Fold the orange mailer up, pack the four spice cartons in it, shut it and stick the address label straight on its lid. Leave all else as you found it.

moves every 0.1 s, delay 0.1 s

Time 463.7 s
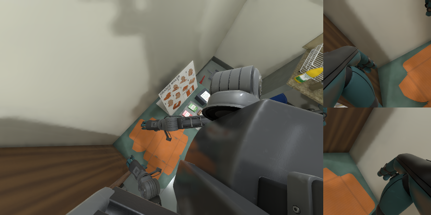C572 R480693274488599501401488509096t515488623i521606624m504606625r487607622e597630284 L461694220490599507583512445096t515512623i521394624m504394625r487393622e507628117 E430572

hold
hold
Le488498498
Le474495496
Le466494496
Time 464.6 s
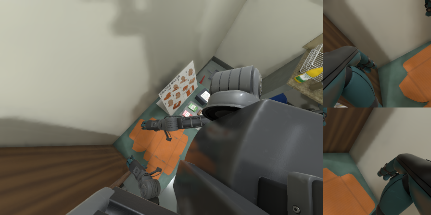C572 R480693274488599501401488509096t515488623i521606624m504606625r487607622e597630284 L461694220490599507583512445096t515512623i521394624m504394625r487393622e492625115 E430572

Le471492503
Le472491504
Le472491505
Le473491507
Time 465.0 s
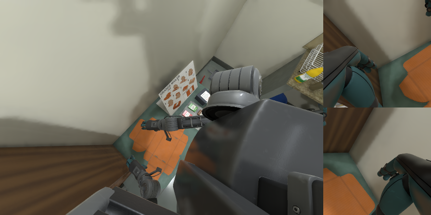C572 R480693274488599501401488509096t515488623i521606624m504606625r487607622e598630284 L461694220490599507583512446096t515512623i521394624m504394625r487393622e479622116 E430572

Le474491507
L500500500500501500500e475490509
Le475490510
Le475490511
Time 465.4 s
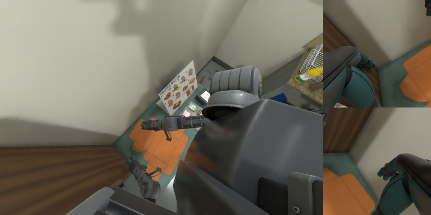C572 R480693274488599501401488509096t515488623i521606624m504606625r487607622e597630284 L460694220490599507583512445096t515512623i521394624m504394625r487393622e468618119 E430572

Le476490512
Le477489513
Le483492510
hold
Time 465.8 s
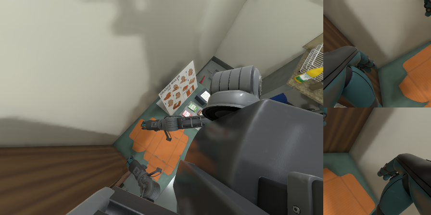C572 R480693274488599501401488509096t515488623i521606624m504606625r487607622e598630284 L461694220490599507583513445096t515512623i521394624m504394625r487393622e458613124 E430572

hold
hold
hold
hold
Li499500500m500513500r500505501
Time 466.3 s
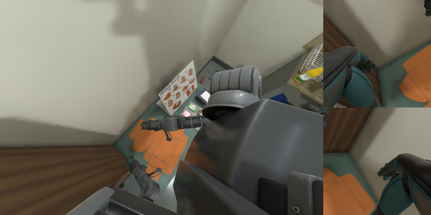C572 R480693274488599501401488509096t515488623i521606624m504606625r487607622e598630284 L461694220490599507583512445096t515512623i521394624m504394625r487393622e456612125 E430572

Li497500500m500539491r500528499
Li495500500m501556468r501560477
Li495500500m502544454r502557452
Lm502520462r506530449
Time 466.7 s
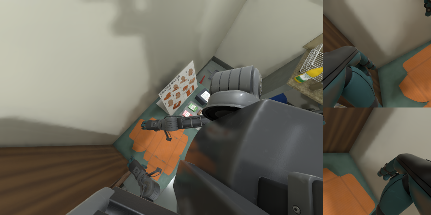C572 R480693274488599501401488509096t515488623i521606624m504606625r487607622e597630284 L461694220490599507583512445077t515512623i517395624m505446603r485444609e456612125 E430572

hold
Lm500501494r500500490
Lr500500497
Lm500500499
hold
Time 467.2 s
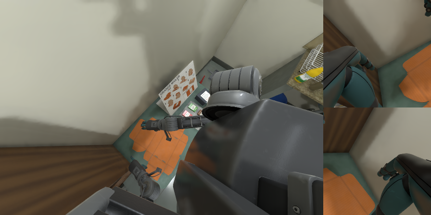C572 R480693274488599501401488509096t515488623i521606624m504606625r487607622e597630284 L461694220490599507583512445072t515512623i515395624m506456575r490460566e456612125 E430572

hold
Re499501511
Re496502529
R500500500e493502541
R500500500e490501545
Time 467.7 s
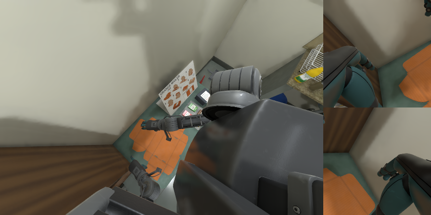C572 R480693274488599501401488509096t515488623i521606624m504606625r487607622e597630289 L461693220490599507583512445072t515512623i515395624m506456574r490460566e456612125 E430572

R500500499e487500545
Re484499544
Re481498543
Re479496541
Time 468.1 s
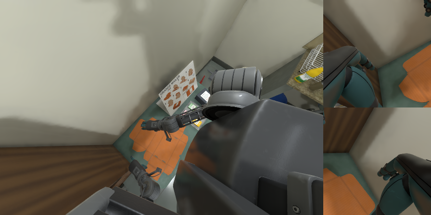C572 R480693274488599502401488509096t515488623i521606624m504606625r487607622e591630308 L461694220490599507583512445072t515512623i515395624m506456574r490460566e456612125 E430572

R499500499499499500500e477495539
Re475494537
Re474493534
Re473492531
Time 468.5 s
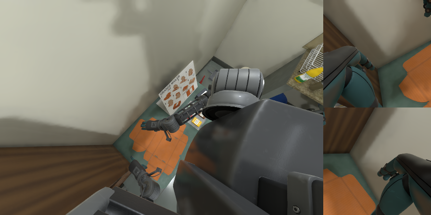C572 R479694274487599501401487509096t515488623i521606624m504606625r487607622e582628324 L460694220490599507583512445072t515512623i515395624m506456574r490460566e456612125 E430572

Re473492528
R500500500e472491526
Re472491523
Re472491521
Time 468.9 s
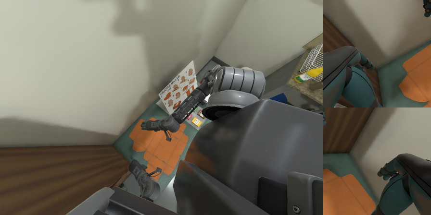C572 R479693274487599501401487509096t515488623i521606624m504606625r487607622e570625337 L461694220490599507583512445072t515512623i515395624m506456574r490460566e456612125 E430572

R501500499e472491519
Re472490516
Re472489514
Re472489513
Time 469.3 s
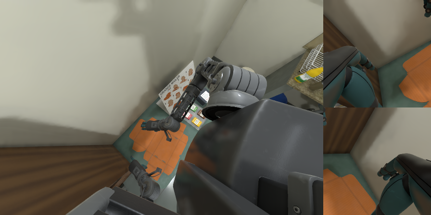C572 R480693274487599501401487509096t515488623i521606624m504606625r487607622e558621345 L460693220490599507583512445072t515512623i515395624m506456574r490460566e456612125 E430572

Re472490511
R500500499499500499500e472490510
Re471489509
R500500500e479492505
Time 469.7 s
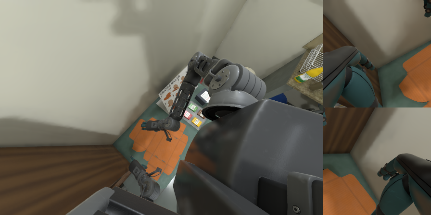C572 R480693274487599501401487509096t515488623i521606624m504606625r487607622e547616349 L461694220490599507583512445072t515512623i515395624m506456574r490460566e456612125 E430572

Re491496502
hold
hold
hold
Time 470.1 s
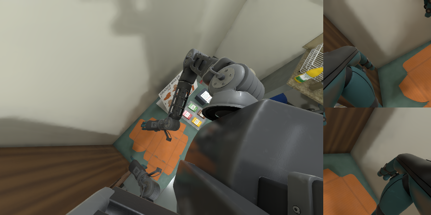C572 R480693274488599501401488509096t515488623i521606624m504606625r487607622e541614351 L460694220490599507583512445072t515512623i515395624m506456574r490460566e456612125 E430572

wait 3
Ri499500500m500495500r500499500
Ri497500500m500471496r500482501
Ri496500500m501447477r501452490
Ri495500500m502449460r502439461
Rm502471457r502459450
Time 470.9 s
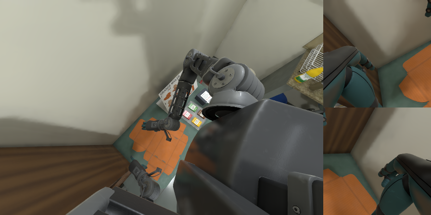C572 R480693274488599501401488509086t515488623i518605624m504573618r488582621e541614351 L461694220490599507583512445072t515512623i515395624m506456574r490460566e456612125 E430572

Rm501491473r502485463
Rm500499490r501498482
Rm500499497r500500493
Rr500500496
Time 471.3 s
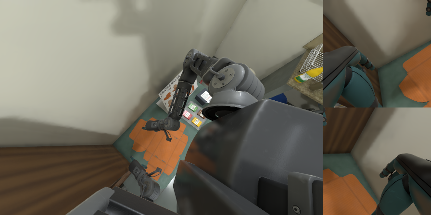C572 R480693274488599501401488509072t515488623i515605624m506544576r490540570e541614351 L461694220490599507583512445072t515512623i515395624m506456574r490460566e456612125 E430572

hold
hold
E505502
E524501
E554499
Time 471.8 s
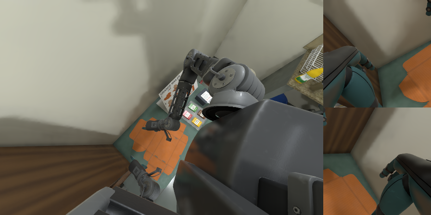C572 R480693274488599501401488509071t515488623i515605624m506543575r490540566e542614351 L460694220490599507583512445072t515512623i515395624m506456574r490460566e455612125 E430572

E588497
E617494
E635492
E640492
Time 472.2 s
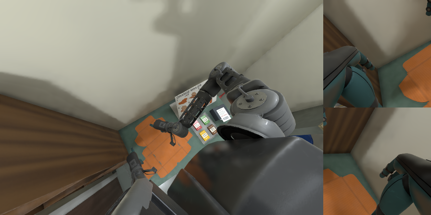C571 R493693277489599505409488540071t515488623i515605624m506543575r490540566e576614331 L458693232493599510561512422072t515512623i515395624m506456574r490460566e423612143 E452571

E631493
E608494
E574496
hold
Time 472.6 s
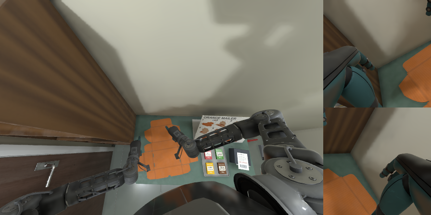C569 R513693274493599510445488582071t515488623i515605624m506543575r490540566e611613275 L459693255499599512510512401072t515512623i515395624m506456574r490460566e382612199 E483569

hold
hold
hold
hold
hold
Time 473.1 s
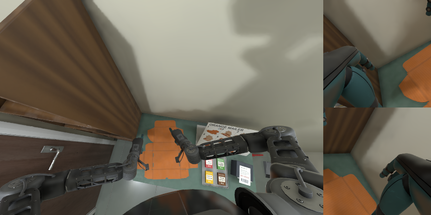C570 R526695269494599511455488589071t515488623i515605624m506543575r490540566e624616258 L470696257501599512497512401072t515512623i515395624m506456574r490460566e386614210 E488569

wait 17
R507508497500498500500t500505502i500490502 L500508499500504500500t500495502i500510502
R515516493500496500500t500512501i500483498 L500516498500509500500t500488501i500517498
R523525489500494499500t500512501i500485496 L500524496500513500500t500488501i500515496
R526529488500493500500t500511498i500487487 L500529496500516500500t500489498i500513487
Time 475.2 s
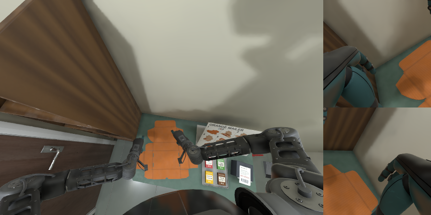C570 R530700267494599511452488587055t515497625i515590624m506543575r490540566e625615256 L470700256502599512489512401056t515503625i515410624m506456574r490460566e386614210 E488569

R528532486500493500500t500510493i501488485 L500532495500518500500t500490493i501512485e502500505
R529532486500493500500t500512486i501489489 L501531495500518500500t500488486i501511489e503501507
R529532487500492500500t501510485i501497495 L500531496500517500500t501490485i501503495e504503506
R529532487500492500500t501510489i501498499 L500531496500517500500t501490489i501502499e506505505
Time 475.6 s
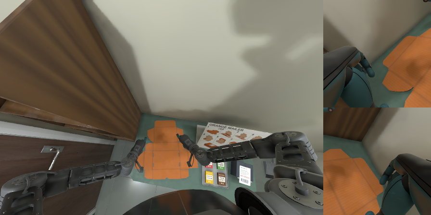C570 R542713262493599510443488581032t516512614i516575608m506543575r490540566e630613252 L470714254504599511464512408033t516488614i516425608m506456574r490460566e387615212 E488569

R529532486500492500500t499505501i501493498m500500499r500500499 L500531496500517500500t499495501i501507498m500500499r500500499e507506505
R528531487500493500500t499500500i500498500m500501500 L500530496500517500500t499500500i500502500m500501500r499500500e508507505
R524526488499494500500t500506497i500496499m500500499 L500526497500515500500t500494497i500504499m500500499r500500499e508508504
R518520492499495500500t501515493i501491497m500500497r500500497 L500520497500511500500t501485493i501509497m500500497r500500498e506507502
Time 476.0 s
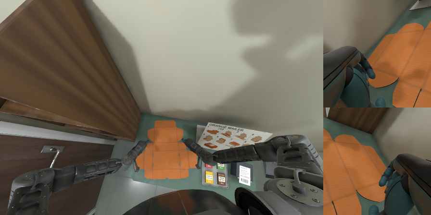C570 R554727256492599509434488574025t516518609i517572607m506544574r490540566e632613248 L470727252507599510442512419025t516482609i517428607m506457574r490460566e390617214 E488569

R510511495t501501498i500503501m500500501r500500501 L500511498500506499500t501499498i500497501m500500501r500500501
R503503498500499500500i499506502m500500501 Li499494502m500500502
R500500500r500500502
hold
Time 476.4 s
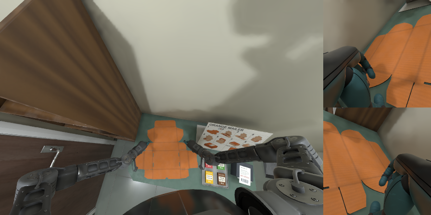C570 R557731254491599508431488572021t517522606i517573608m506543574r490540566e632614247 L470731252508599509436512424022t517478606i517427608m506457574r490460566e392619214 E488569

hold
hold
R499515501e490510503 L499515502
R498531502 L499530504
R498537502500501500500 L499537504
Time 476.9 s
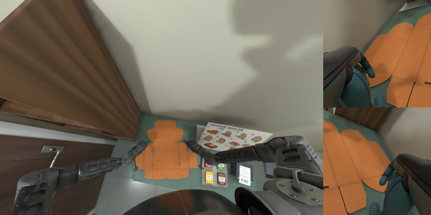C570 R558733254491599508431488572023t517520606i516574608m506543574r490540566e631615248 L470733252508599510436513424024t517480606i516426608m506456575r490460566e393621214 E488569

R499535501 L498535503500501500500e521521496
R499526501 L499526502
R499516501 L500515501
R500511500 L501510500
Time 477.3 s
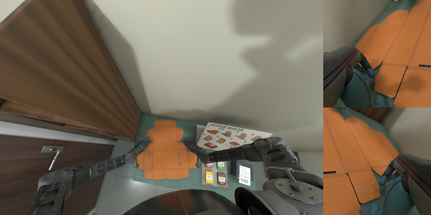C570 R557747255491599509432488572023t517520606i516574608m506543574r490540566e622625247 L469747253508599509435512425024t517480606i516426608m506456575r490460566e401629212 E488569

R500509499 L501510499
R500506499
Rt500499501 L500506499
Lt500502502
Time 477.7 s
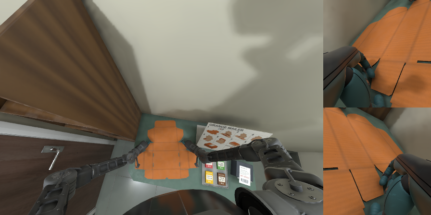C570 R556750255492599508432489572023t516521605i516574608m506543574r490540566e620626246 L469750253508599509435512425023t516479605i516426608m506456575r490460566e403631212 E488569

hold
L501505500t500503503
R498503500t502498502 L504503500
R494501500 L507502500t500504503
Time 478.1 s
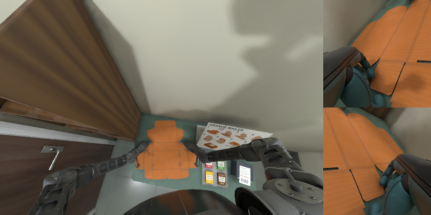C570 R556750255492599507432490572023t515521605i516574608m506543574r490540566e621626246 L469750253507599508435511425022t516478605i516426608m506456575r490460566e403631212 E488569

R491501500 L510501500
R490501499 L511502500
Rt503499502 Lt503502502
L506503499
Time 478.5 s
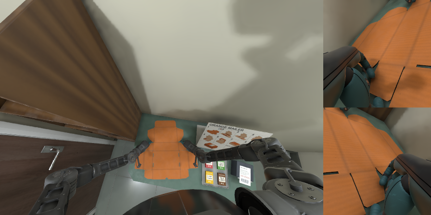C570 R554749255492599508432489572024t515519606i516574608m506543574r490540566e620627246 L471749254507599508435511425025t513481606i516426608m506456575r490460566e404631213 E488569

Lt505501502
Rt505500502 L506503499t506500502
R497502499t506500501 Lt507500502
Lt507499502
R496501499 L504502498t508499502
R495500499t507501501 L503502498t508498501
R492500500501499501500 L500502494501498499500
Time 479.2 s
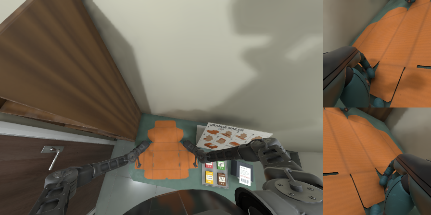C570 R554749255492599508431489572025t515519607i516574608m506543574r490540566e620627246 L471749254507599509435511425026t514482607i516426608m506456575r490460566e404631213 E488569

R488501501501497501500 L498502490500496499500t508497501
R484501502500495501500t507503500 L494502485500494499500
R481501503500494501500e490503509 L492502483500493499500t508497501
R479501504500494501500t507504500 L491502481500492499500
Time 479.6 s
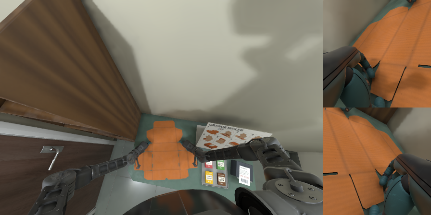C570 R552749256492599508428489569026t515517607i516574608m506543574r490540566e619627247 L469749252506599509438511422026t516482607i516426608m506456575r490460566e402631210 E488569

R479501504500494501500t507505499 L492502482500492499500
R481501503500495501500 L494502483501494499500t507496500
R484501502500496502500t507506499 L497502486501495499500
R488501500501498502500t507507499 L501502491
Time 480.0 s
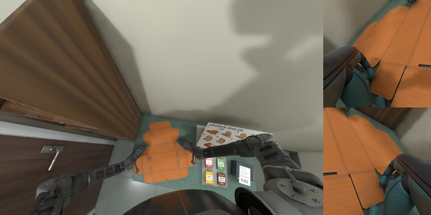C570 R546749258492599507422489562026t516517607i516574608m506543574r490540566e616627251 L464749246505599510446511417025t516481607i516426608m506456575r490460566e400630205 E488569

R491501499
R492501499500500501500t506508498 L504501497500499499500
Lt506496501
Rt506508498
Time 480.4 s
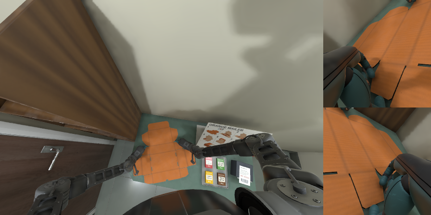C570 R545749259492599507420489560026t516518607i516574608m506543574r490540566e616628251 L463749244505599510448512415025t516481606i516426608m506456575r490460566e399630203 E488569

hold
Rt506508499 Lt506496500
hold
R493499498501501502500 L504501499501499498500
R494496498505501507500 L503498499506499495500t506495500e503503498
